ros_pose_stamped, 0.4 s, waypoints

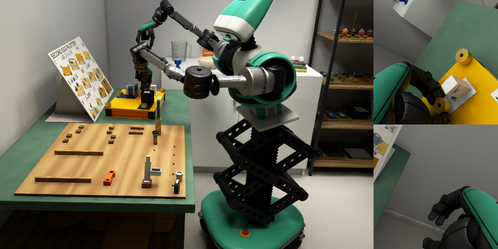R 482 -419 1053, 0 0 -100, 92 -39 0, 26, tips 15 26 124, 24 68 125, 7 67 125, -10 40 66, -22 39 59. L 527 -131 913, 16 -7 -98, 41 91 1, 19, tips 17 -27 125, 24 -62 125, 6 -60 123, -10 -41 58, -22 -41 53. Base. Camera 691 1401 1378, -22 -90 -38, -97 22 3
right_pose: {position: {x: 0.4817, y: -0.4189, z: 1.0530}, orientation: {x: -0.833, y: -0.553, z: -0.001, w: 0.001}}
right_gripper: {position: 0.0264}
right_thumb: {thumb_x: 0.0149, thumb_y: 0.0260, thumb_z: 0.1245}
right_index: {index_x: 0.0235, index_y: 0.0676, index_z: 0.1250}
right_middle: {middle_x: 0.0067, middle_y: 0.0672, middle_z: 0.1252}
right_ring: {ring_x: -0.0097, ring_y: 0.0402, ring_z: 0.0658}
right_little: {little_x: -0.0217, little_y: 0.0389, little_z: 0.0592}
left_pose: {position: {x: 0.5266, y: -0.1308, z: 0.9132}, orientation: {x: 0.211, y: 0.973, z: -0.014, w: 0.088}}
left_gripper: {position: 0.0192}
left_thumb: {thumb_x: 0.0174, thumb_y: -0.0269, thumb_z: 0.1248}
left_index: {index_x: 0.0239, index_y: -0.0624, index_z: 0.1246}
left_middle: {middle_x: 0.0059, middle_y: -0.0600, middle_z: 0.1230}
left_ring: {ring_x: -0.0096, ring_y: -0.0412, ring_z: 0.0580}
left_little: {little_x: -0.0216, little_y: -0.0406, little_z: 0.0529}
base: {forward: 0.0000, left: 0.0000, turn_left: 0.000}

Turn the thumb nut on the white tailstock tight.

right_pose: {position: {x: 0.4813, y: -0.4188, z: 1.0530}, orientation: {x: -0.833, y: -0.553, z: -0.001, w: 0.001}}
right_thumb: {thumb_x: 0.0150, thumb_y: 0.0256, thumb_z: 0.1245}
right_ring: {ring_x: -0.0097, ring_y: 0.0403, ring_z: 0.0659}
right_little: {little_x: -0.0215, little_y: 0.0389, little_z: 0.0593}
left_pose: {position: {x: 0.5261, y: -0.1322, z: 0.9135}, orientation: {x: -0.183, y: 0.979, z: 0.015, w: 0.086}}
left_gripper: {position: 0.0221}
left_thumb: {thumb_x: 0.0162, thumb_y: -0.0286, thumb_z: 0.1243}
left_index: {index_x: 0.0239, index_y: -0.0653, index_z: 0.1250}
left_middle: {middle_x: 0.0059, middle_y: -0.0637, middle_z: 0.1241}
left_ring: {ring_x: -0.0096, ring_y: -0.0404, ring_z: 0.0620}
left_little: {little_x: -0.0214, little_y: -0.0395, little_z: 0.0566}
base: {forward: -0.0001, left: 0.0001, turn_left: 0.000}
